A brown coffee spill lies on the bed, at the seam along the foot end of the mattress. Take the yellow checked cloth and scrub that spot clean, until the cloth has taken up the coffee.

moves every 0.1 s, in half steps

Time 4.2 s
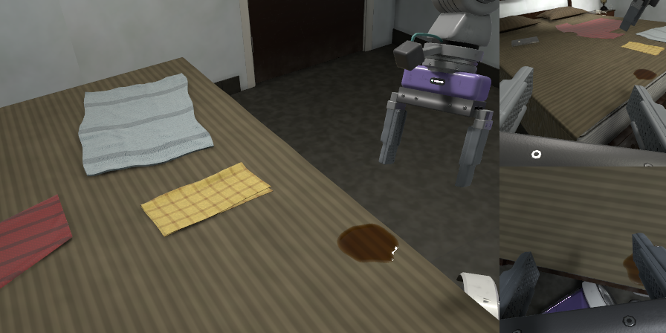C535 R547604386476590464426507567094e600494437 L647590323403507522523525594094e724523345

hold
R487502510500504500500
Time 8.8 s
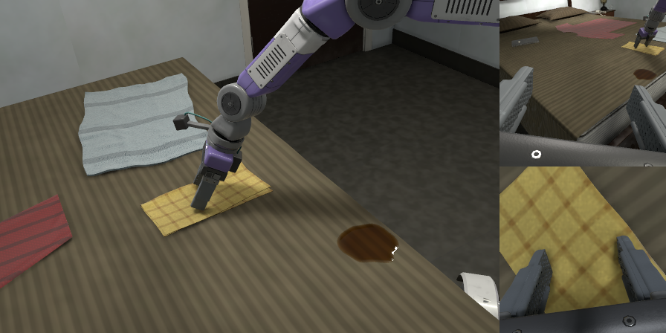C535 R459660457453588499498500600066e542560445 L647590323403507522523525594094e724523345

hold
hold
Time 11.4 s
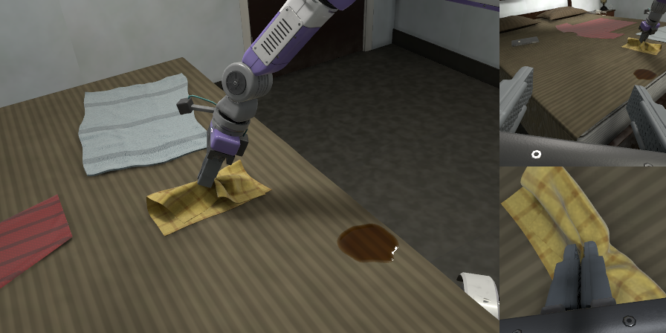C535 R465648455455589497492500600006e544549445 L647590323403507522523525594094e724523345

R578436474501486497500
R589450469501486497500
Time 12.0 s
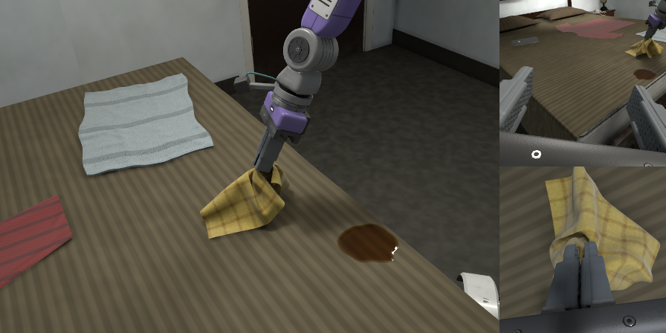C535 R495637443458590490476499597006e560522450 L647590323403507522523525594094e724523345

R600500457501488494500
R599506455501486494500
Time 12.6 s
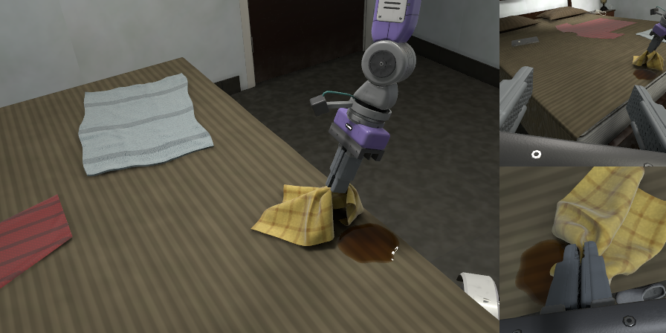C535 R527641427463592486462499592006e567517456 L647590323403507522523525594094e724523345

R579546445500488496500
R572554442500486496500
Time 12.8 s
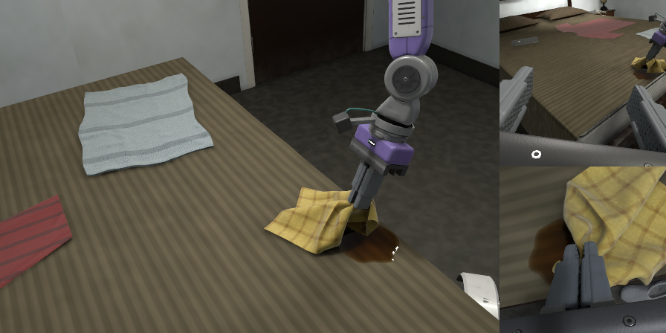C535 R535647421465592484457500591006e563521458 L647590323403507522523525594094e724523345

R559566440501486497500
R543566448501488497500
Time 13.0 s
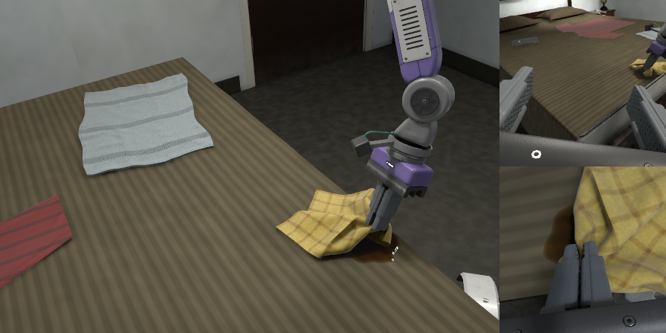C535 R541654415467593482453500588006e557530458 L647590323403507522523525594094e724523345

R525548464501492497500
R511526479
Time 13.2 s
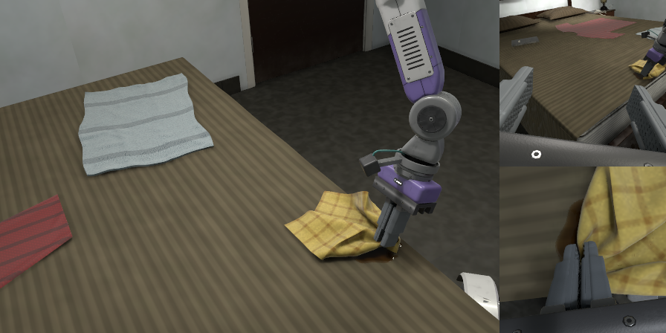C535 R543659411468593482451500587006e552537457 L647590323403507522523525594094e724523345

R504510491500498500500
hold
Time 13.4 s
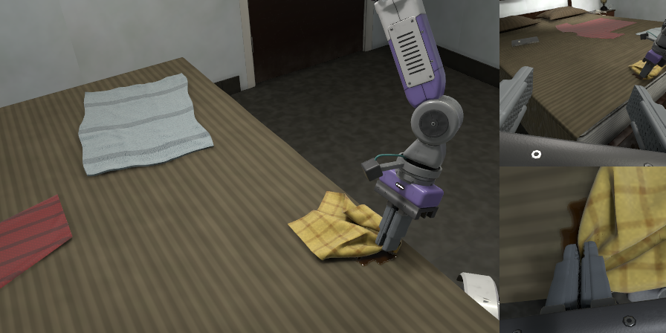C535 R544659411468593482450500587006e551539456 L647590323403507522523525594094e724523345

hold
hold
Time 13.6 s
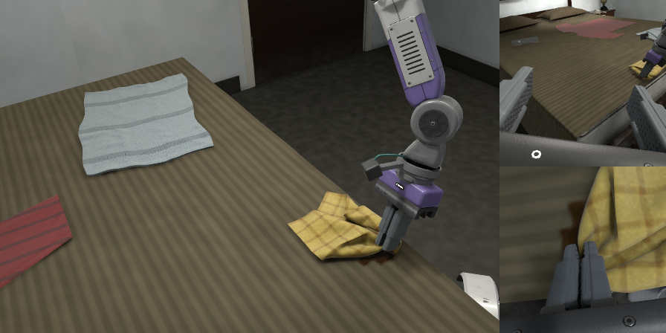C535 R544659411468593482450500587006e551539456 L647590323403507522523525594094e724523345

hold
hold
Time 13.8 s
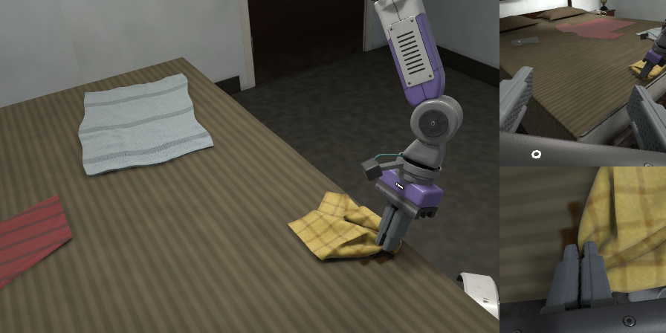C535 R544659411468593482450500587006e551539456 L647590323403507522523525594094e724523345

R503502493
R518502468
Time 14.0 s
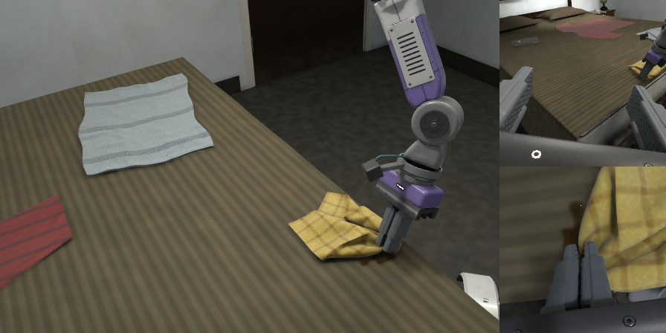C535 R544659409468593482450500587006e551539456 L647590323403507522523525594094e724523345

R534504444
R541504433
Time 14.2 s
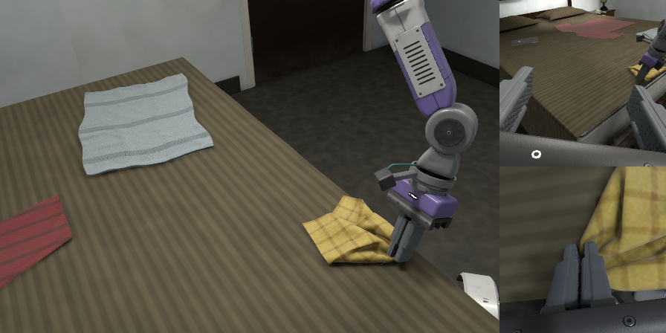C535 R548660402468593482450500587006e548542452 L647590323403507522523525594094e724523345

R538504444
R514504484
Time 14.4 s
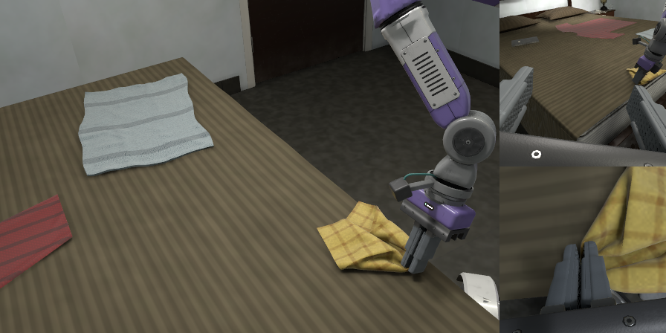C535 R552660397468593482450500587007e546545447 L647590323403507522523525594094e724523345

R487504529
R469504564
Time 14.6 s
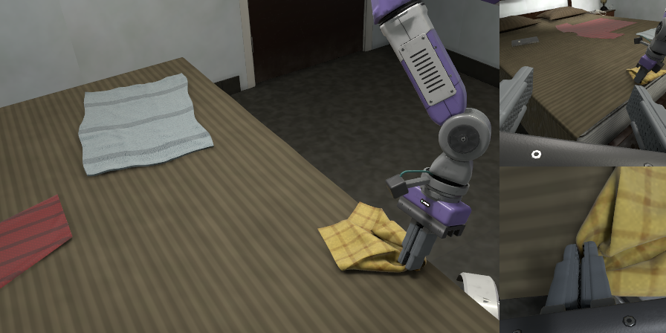C535 R550660401468593481450500587006e547545448 L647590323403507522523525594094e724523345

R458504584
R453504592
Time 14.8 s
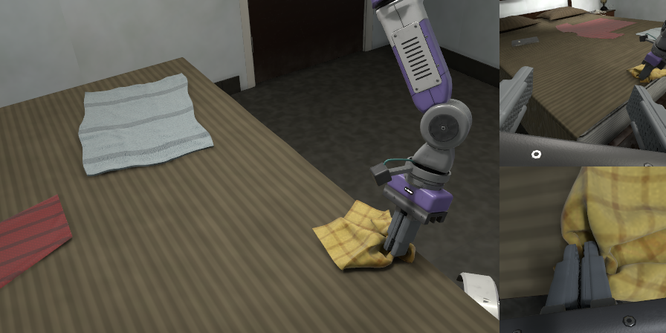C535 R545660410468593481450501587006e550541455 L647590323403507522523525594094e724523345

R455504591
R463506577
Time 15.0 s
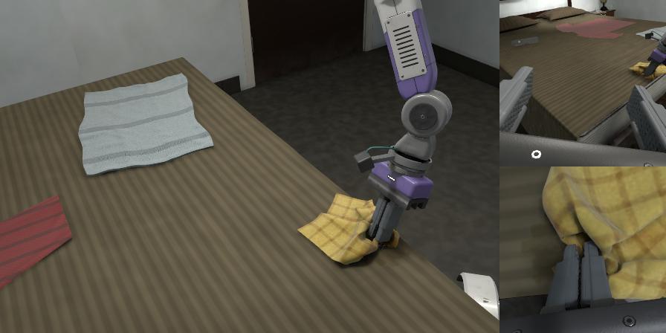C535 R541660419469593481450501587006e553538461 L647590323403507522523525594094e724523345

R475506551
R488504512
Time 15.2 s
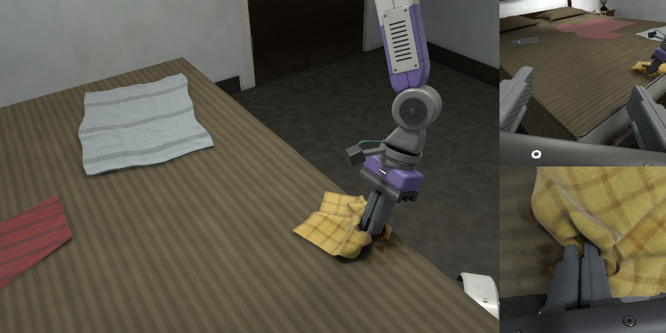C535 R539660422469593481450501587006e555537464 L647590323403507522523525594094e724523345

R503504475
R514504442
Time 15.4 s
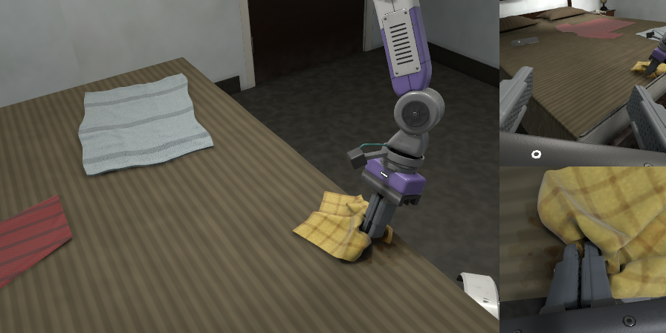C535 R540660419468593482450500587007e554537462 L647590323403507522523525594094e724523345

R523504418
R525504410
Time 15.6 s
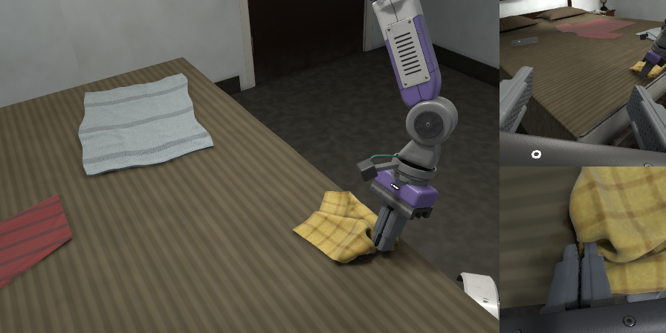C535 R543660409468593482450500587007e551539456 L647590323403507522523525594094e724523345

R525504414
R521504431
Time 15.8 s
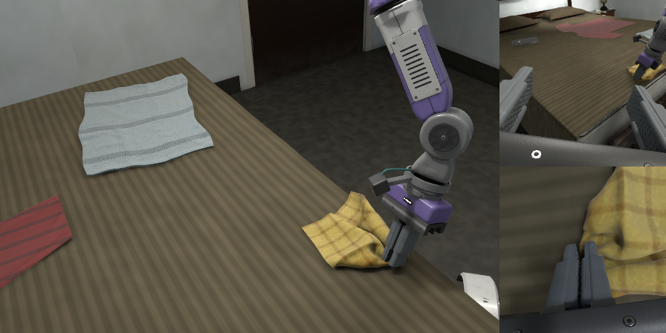C535 R545660400468593482450500587007e548542449 L647590323403507522523525594094e724523345

R512504455
R495504491
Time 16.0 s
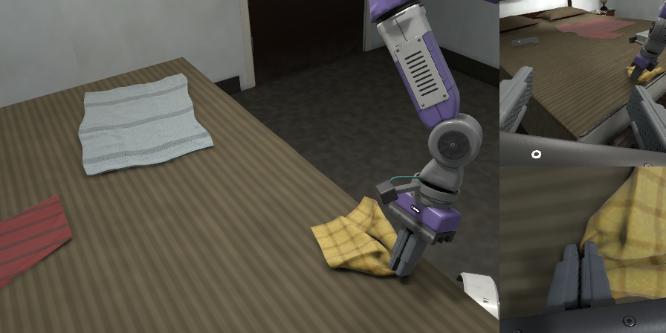C535 R546660397468593482450500587007e546543445 L647590323403507522523525594094e724523345

R475504525
R455504553
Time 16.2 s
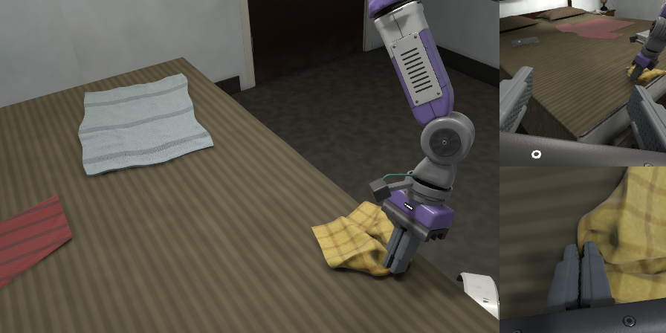C535 R543660400469593481450500587006e547542447 L647590323403507522523525594094e724523345

R445506571
R442506578
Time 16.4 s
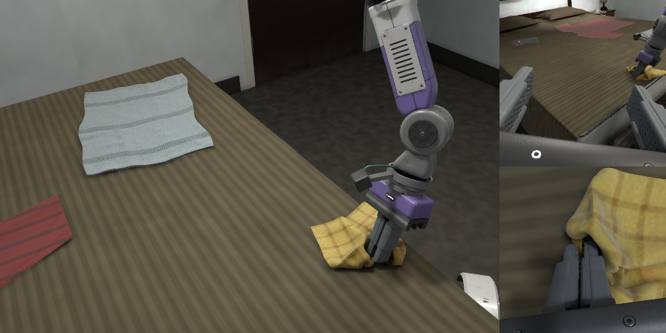C535 R538660407469593481450501587006e549540451 L647590323403507522523525594094e724523345

R442504578
R453504564
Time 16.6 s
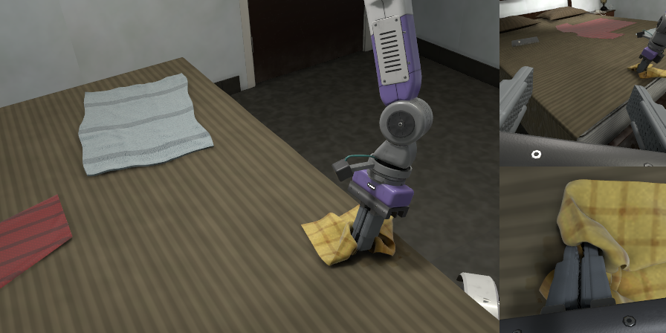C535 R532660415469593481450501587006e551538456 L647590323403507522523525594094e724523345

R467504546
R493506511
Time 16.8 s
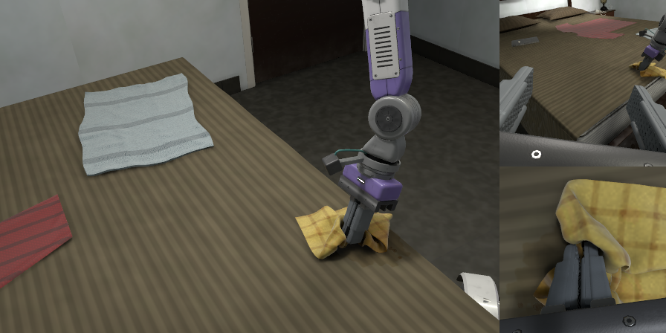C535 R530660418469593481450501587006e553537458 L647590323403507522523525594094e724523345

R518506480
R540506450
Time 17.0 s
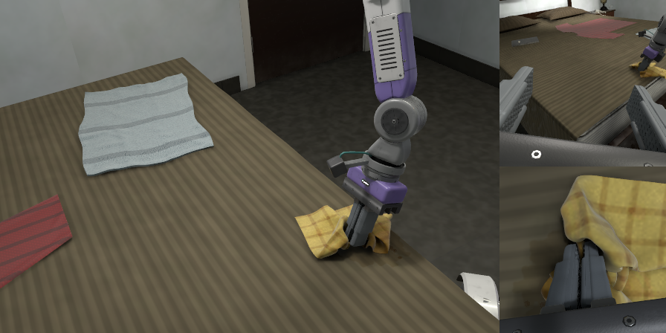C535 R532660415468593482450500587007e552537457 L647590323403507522523525594094e724523345

R553506433
R557506425
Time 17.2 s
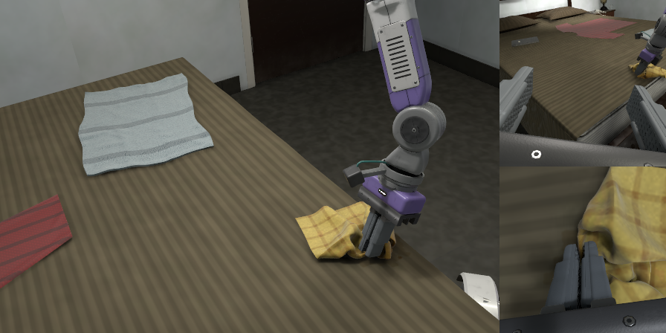C535 R538660407468593482450499587007e550539453 L647590323403507522523525594094e724523345

R555504429
R546506441
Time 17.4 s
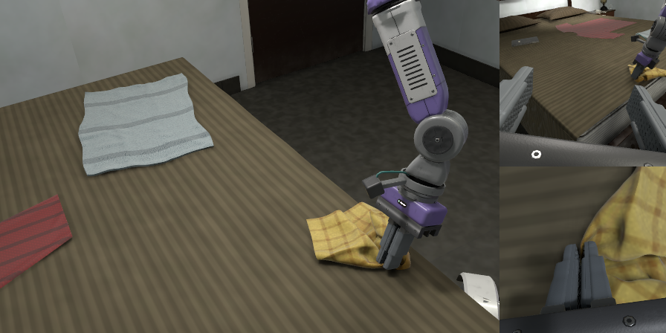C535 R543660400468593482450499587007e548542448 L647590323403507522523525594094e724523345

R532506464
R513504499
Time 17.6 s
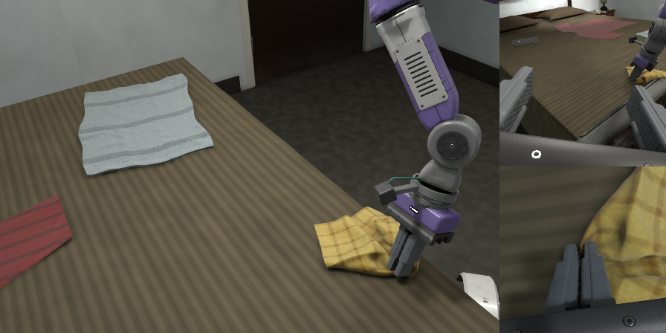C535 R546660397468593482450499587006e546543445 L647590323403507522523525594094e724523345

R495506534
R482506567
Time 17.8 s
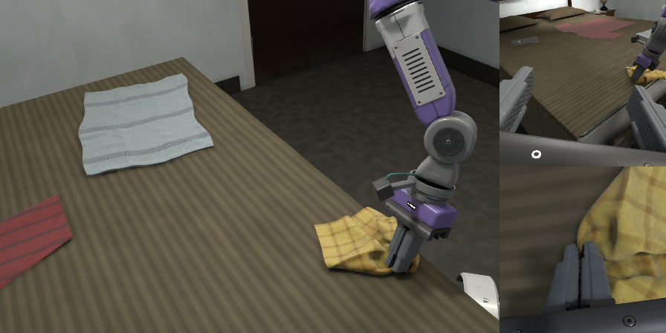C535 R545660401468593481450500586006e547543447 L647590323403507522523525594094e724523345

R476506587
R473506594
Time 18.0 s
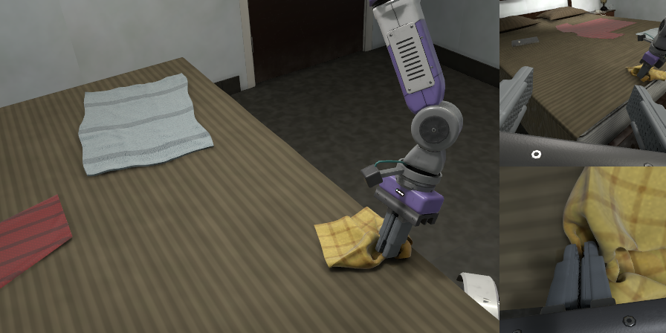C535 R543660410468593481450501586006e550540454 L647590323403507522523525594094e724523345

R474506591
R477506577
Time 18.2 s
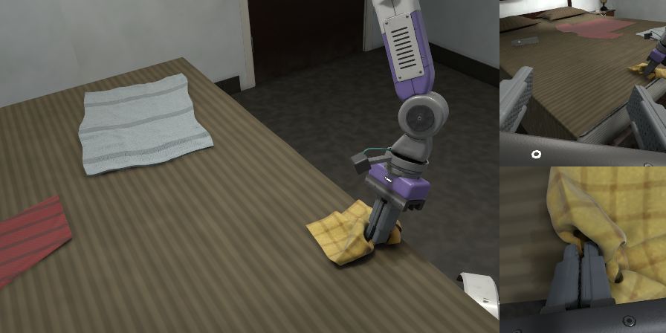C535 R540660419468593481450501587006e553538460 L647590323403507522523525594094e724523345

R484506554
R499506514
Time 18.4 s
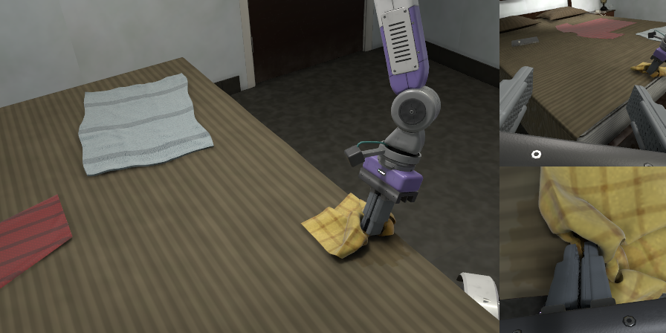C535 R539660422468593481450501587006e555537463 L647590323403507522523525594094e724523345

R515506474
R532504441
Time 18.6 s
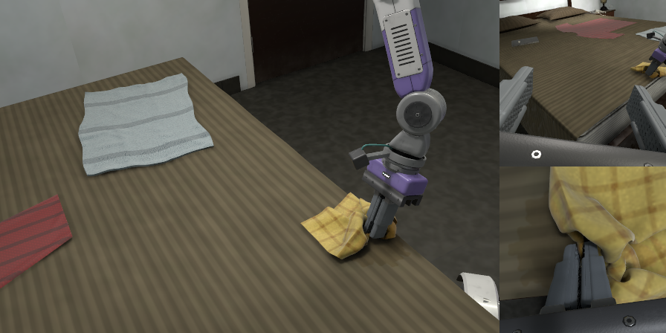C535 R541660418468593482450500587007e554538462 L647590323403507522523525594094e724523345

R542504420
R544506412
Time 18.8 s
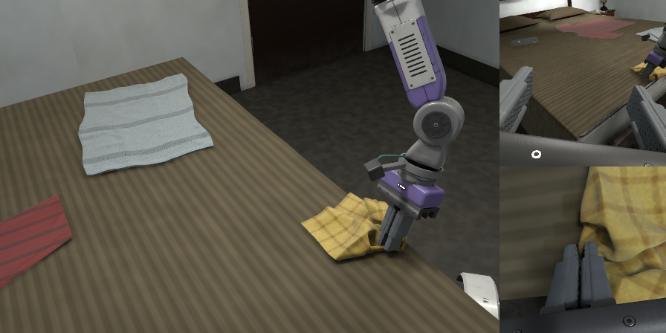C535 R546660409468593482450500587007e551540456 L647590323403507522523525594094e724523345

R544504415
R537504430
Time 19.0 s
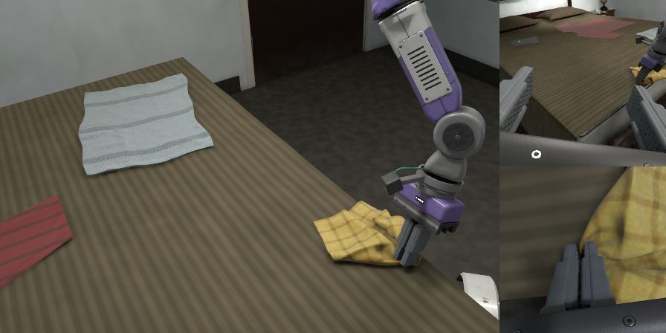C535 R550660401468593482450500587007e547544449 L647590323403507522523525594094e724523345

R522506459
R496504509
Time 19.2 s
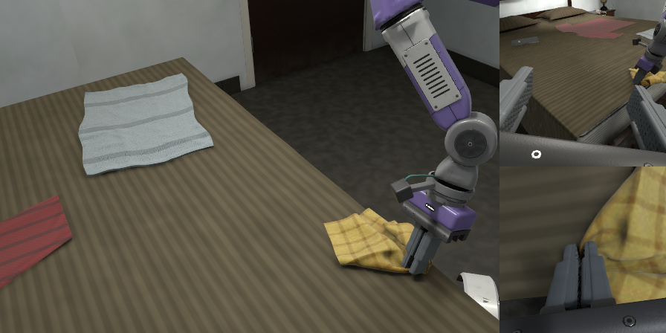C535 R552660398468593482450500587006e546546445 L647590323403507522523525594094e724523345

R471504556
R453506588
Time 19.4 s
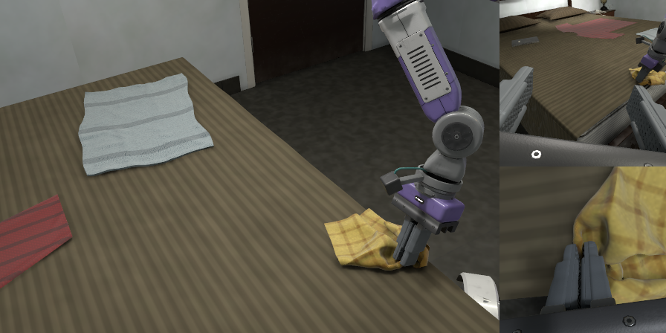C535 R548660405468593481450500587006e547543450 L647590323403507522523525594094e724523345

R447506601
R445506606
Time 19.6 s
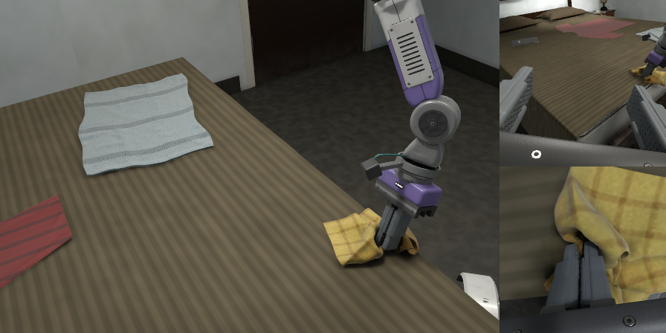C535 R543660415468593481450501586006e551540457 L647590323403507522523525594094e725523345

R444506604
R450506599
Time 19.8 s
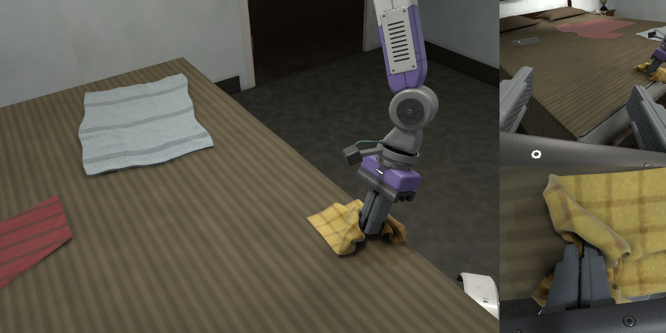C535 R537660425468593481450501587006e555537463 L647590323403507522523525594094e724523345

R458506584
R474506553
